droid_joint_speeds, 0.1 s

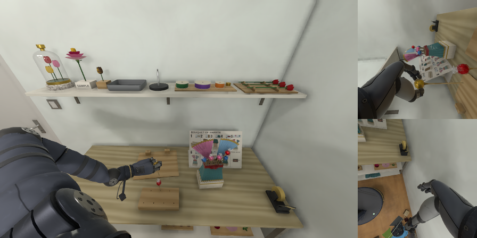R joints -46 83 60 131 86 -96 50, 331 -380 443, -41 11 -91, 88 -24 -42, 96, tips 15 -12 123, 21 106 124, 4 106 125, -13 107 122, -28 104 102. L joints 16 94 -76 114 -99 -43 109, 416 411 272, 84 21 -51, -39 88 -27, 26, tips 15 -26 124, 24 -66 125, 7 -70 125, -10 -42 56, -22 -42 51. Torso joints 911. Base. Head 34 32. Camera 125 51 845, 71 48 -52, 56 -83 0

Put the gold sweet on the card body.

[0.00, 0.01, 0.00, 0.00, 0.00, 0.00, 0.00, 0.00, 0.000, 0.000, 0.000, 0.000, 0.000, 0.000, 0.000, 0.000, 0.000, 0.000, 0.000, 0.000, 0.000, 0.000, 0.000, 0.22, -0.11, 0.25, 0.50, 0.98, 0.30, -1.13, 0.88, 0.000, 0.000, 0.000, 0.000, 0.000, 0.000, 0.000, 0.000, 0.000, 0.000, 0.000, 0.000, 0.000, 0.000, 0.000, 0.000, 0.000, 0.000, 0.00, 0.00, 0.00]
